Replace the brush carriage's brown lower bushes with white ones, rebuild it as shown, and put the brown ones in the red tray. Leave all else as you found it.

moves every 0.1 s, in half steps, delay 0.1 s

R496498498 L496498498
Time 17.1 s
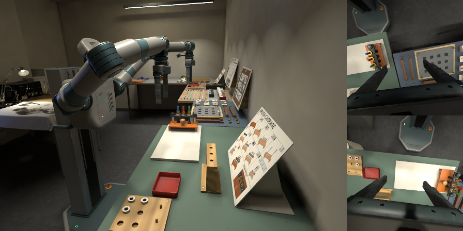C518 R485559490500600500520500598128e442507418 L530558628500600500520500598128e452494663

R496494498 L496494498
R498486499e502490501 L496484498e506488496
R498472499e502476501 L498470499e506472496
R498456499e502460501 L499452497e506456496
R496442498e502448501 L497440497e505446493
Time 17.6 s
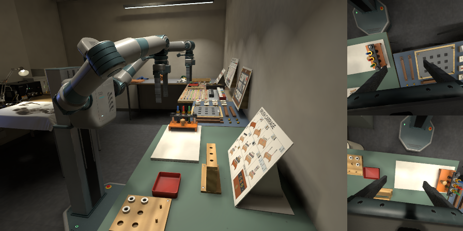C518 R485558491500600500520500598128e442505418 L530556628500600500520500598128e452493663

R496432498e501442503 L497430497e505440493
R497430497e501440503 L496428498e505438493
R497432497e502442501 L496432498e505440493
R497438497e502444501 L496436498e504442495
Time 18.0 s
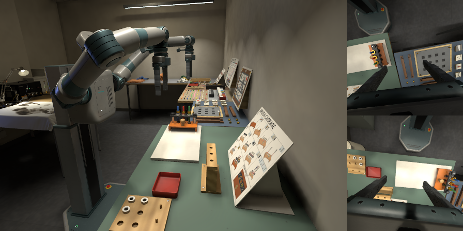C518 R485548490500600500520500598128e442496418 L530546628500600500520500598128e451484663

R496442498e504448502 L496442498e506444496
R498444499e504448502 L498442499e506444496
R498444499e504448502 L496442498e506444496
R498444499e504446502 L496442498e506444496
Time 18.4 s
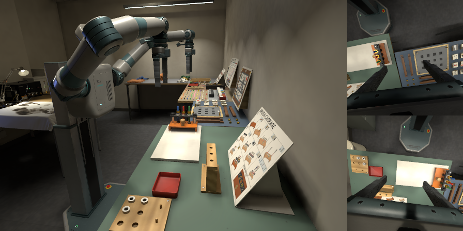C518 R485539490500600500520500598128e442487418 L530537628500600500520500598128e451475663

R496442498e502446501 L496442498e506444496
R496442498e502446501 L496440498e506444496
R496440498e502446501 L496440498e506444496
R496442498e502446501 L497442497e506444496
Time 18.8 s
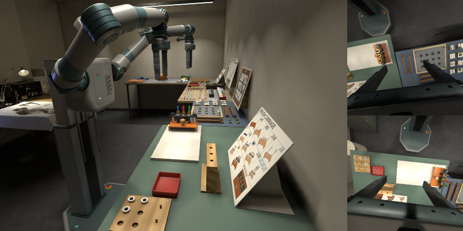C518 R485530491500600500520500598128e442478419 L530528628500600500520500598128e451466663

R497446497e503448499 L497446497e506446496
R497456497e503452497 L497454497e507450499
R497470497e505466498 L498468499e507464499
hold
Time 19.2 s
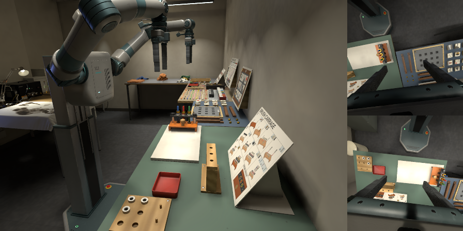C518 R485521490500600500520500598128e442470418 L529520628500600500520500598128e451457663

hold
hold
hold
hold
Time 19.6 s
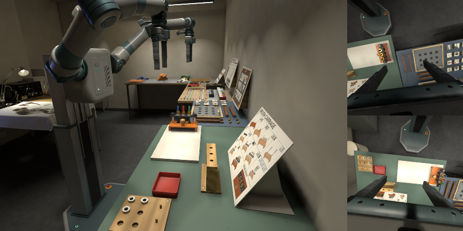C518 R485520490500600500520500598128e442467418 L530518628500600500520500598128e452455664

B500499500
B502493500
B507482500
B512468500
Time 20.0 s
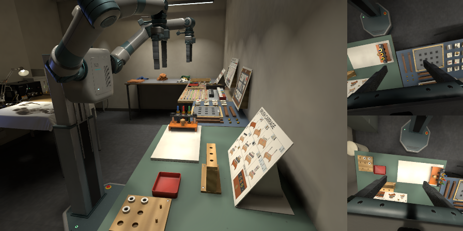C518 R485519490500600499520501598128e442467417 L530518628500600499520501598128e452455663

B515456500
B518447500
B520442500
B521441500
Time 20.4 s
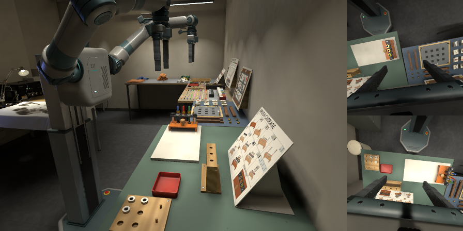C518 R488520467500600500521500598128e444468399 L533518606500600500520500598128e454454644

L495500507 B520443500
B518448500
B515457500
B511468499
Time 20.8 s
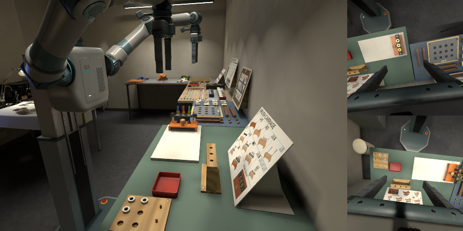C518 R491520443500600500520500598128e448467374 L536518581500600500520500598128e457455620

B506481499
hold
hold
hold
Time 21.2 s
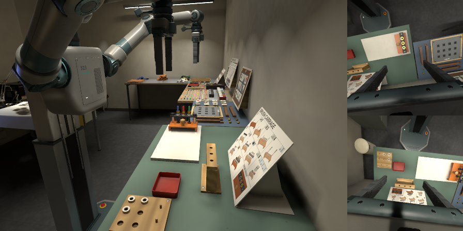C518 R491520435500600500521500598128e449467364 L536518573500600500521500598128e458455610

hold
hold
hold
hold
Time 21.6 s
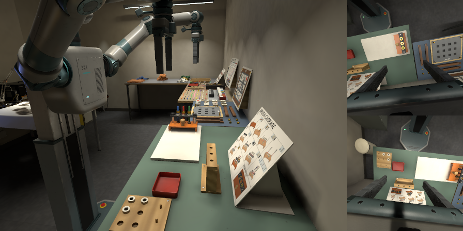C518 R492520437500600500520500598128e449467365 L537518575500600500520500598128e459455610

hold
hold
hold
hold
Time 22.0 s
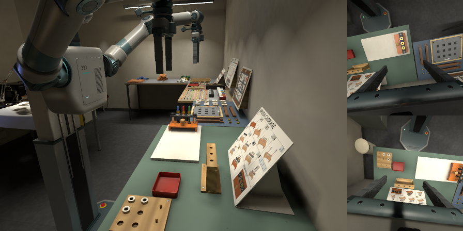C518 R491519437500600500521500598128e449467365 L536518575500600500520500598128e459455610

hold
hold
R488496478 L477496514508496501460
R477492456 L453498535516492502460
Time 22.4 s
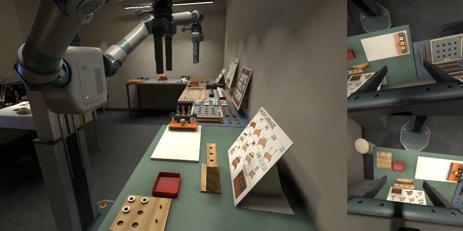C518 R492520437500600500520500598128e449467365 L537518575500600500520500598128e459455610

R463486422 L422498563527486502460
R449480397e433516425 L398498581534482501460
R443478380e419518417 L385502596536476497460
R440478372e411522416 L384506604535474493480
